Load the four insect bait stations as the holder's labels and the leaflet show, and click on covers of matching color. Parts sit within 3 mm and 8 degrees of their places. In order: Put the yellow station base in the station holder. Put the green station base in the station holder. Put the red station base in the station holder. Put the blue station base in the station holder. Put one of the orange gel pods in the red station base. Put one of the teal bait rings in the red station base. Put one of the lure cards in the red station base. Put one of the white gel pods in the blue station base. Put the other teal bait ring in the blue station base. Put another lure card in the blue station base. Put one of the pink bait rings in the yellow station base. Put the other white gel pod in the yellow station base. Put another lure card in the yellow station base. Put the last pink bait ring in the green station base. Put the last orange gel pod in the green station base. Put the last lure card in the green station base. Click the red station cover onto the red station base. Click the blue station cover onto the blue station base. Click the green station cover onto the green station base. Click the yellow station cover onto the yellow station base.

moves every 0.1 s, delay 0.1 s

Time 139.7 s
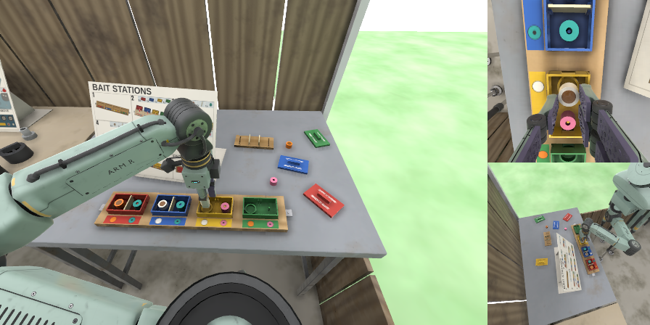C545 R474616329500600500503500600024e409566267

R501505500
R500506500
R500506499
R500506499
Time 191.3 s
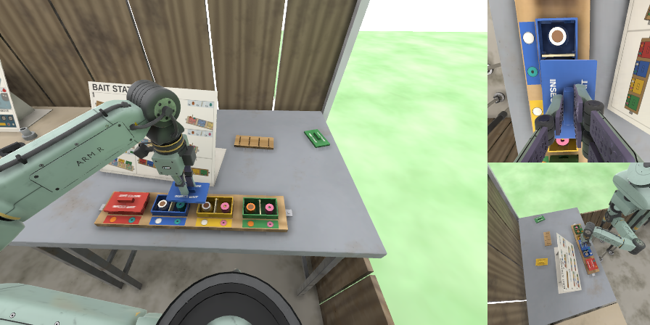C545 R457609332500600500506500600011e408563260

R474515493e497511479
R490516497
R498511500
R500505500
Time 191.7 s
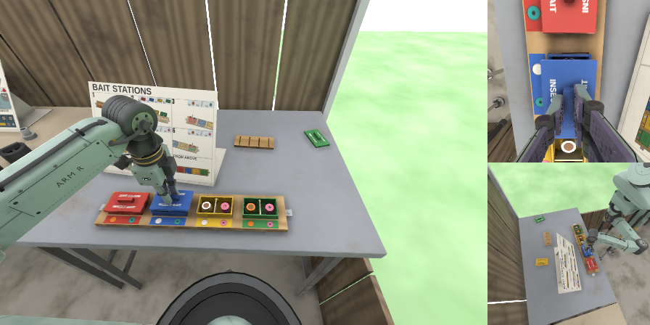C545 R448614330500600500504500600011e407568250

hold
hold
hold
R498501501
R496503501
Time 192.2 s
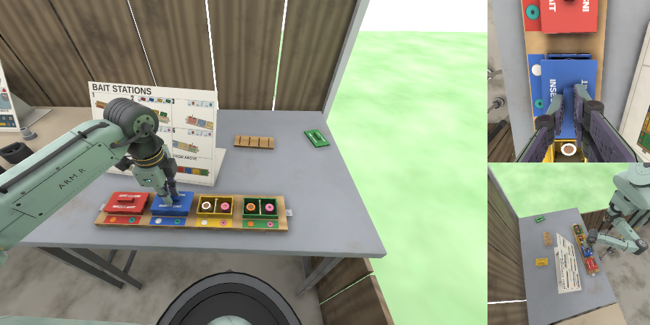C545 R447615330500600500504500600011e407569250

R495503500
R495503500
R497502500
R498502500
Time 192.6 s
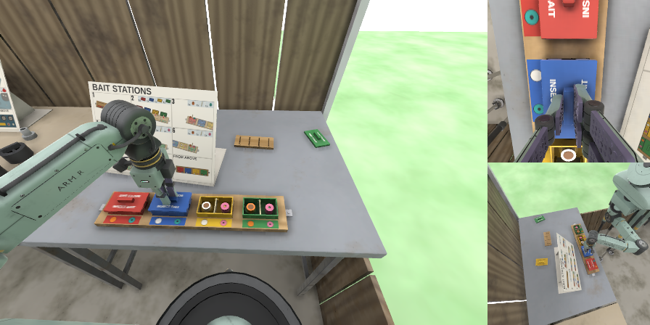C545 R446617330500600500504500600011e407570250

R500503500
R500505500
R500506500
R500505500
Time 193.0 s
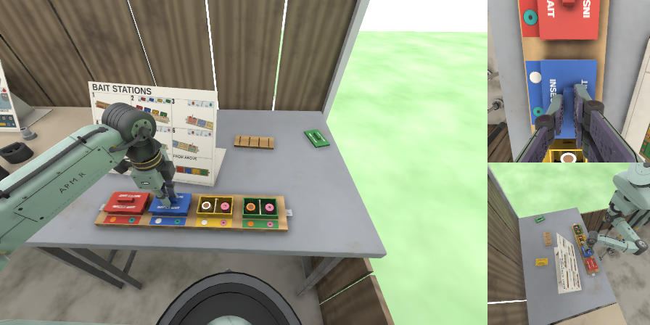C545 R445618330500600500504500600011e407571249

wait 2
R500505500
R500507500
R500510500
R500511500
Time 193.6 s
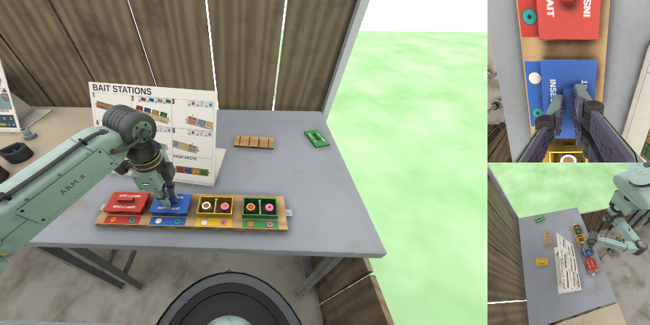C545 R445619330500600500504500600011e406572250

R500512500
R500512500
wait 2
R500507500
R500502500
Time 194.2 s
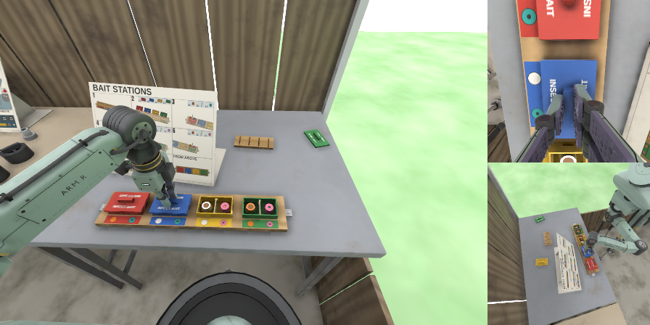C545 R445619330500600501504499600011e406572250

R500500500e501496501
R500499500e501495501
hold
hold
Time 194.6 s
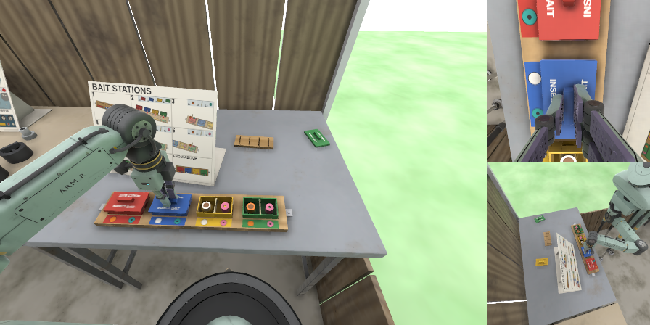C545 R445619330500600500504500600011e407571249

R500500500500500500513
hold
hold
hold
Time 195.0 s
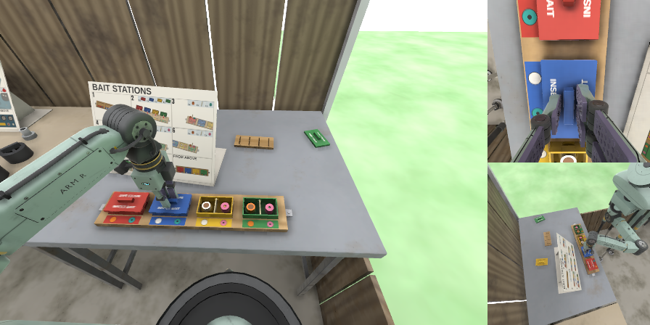C545 R445619330500600500504500600022e407571249

hold
R501490500
R502478501500500500504
R518473506500504500500e503484517
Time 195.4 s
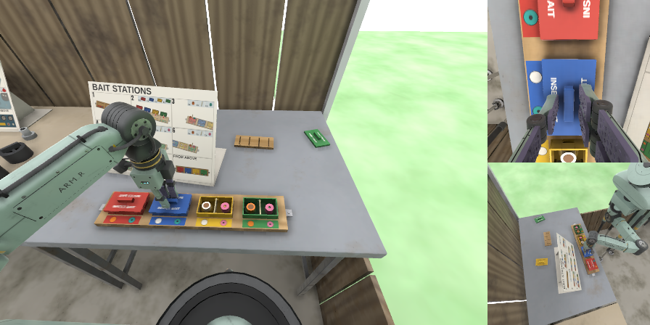C545 R446616330500600500504500600024e407570249

R540478514500509500500e505481535
R557487520500513500500e507484549
R563494522500515500500e511487557
R563498522500516499500e516490560
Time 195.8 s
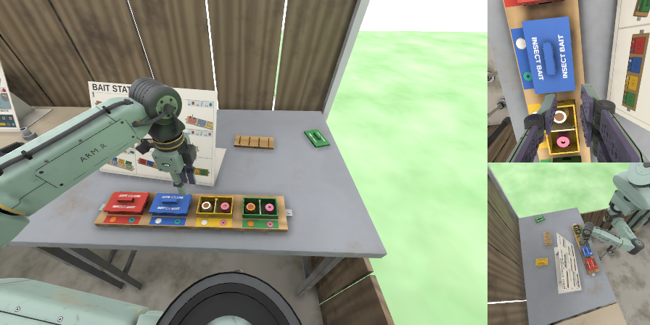C545 R462608336499600500517500599028e408563262

R565500522500516499500e521491562
R565500522500516499500e525493561
R564501522500517499500e530495560
R564500522500518499500e535496558
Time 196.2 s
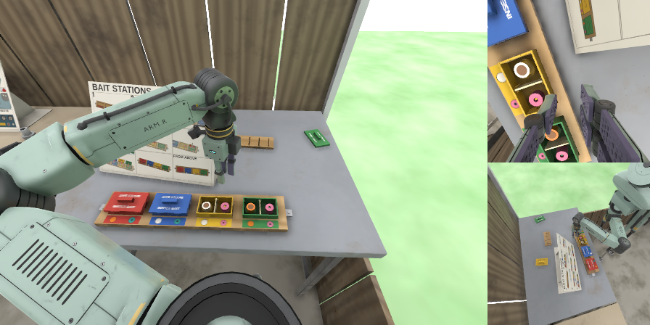C545 R489608345500600500539500592028e417559287

R564500522501518500500e540496556
R563500522501518500500e543497551
R564500522501518499500e547499548
R565501523500519499500e551501545
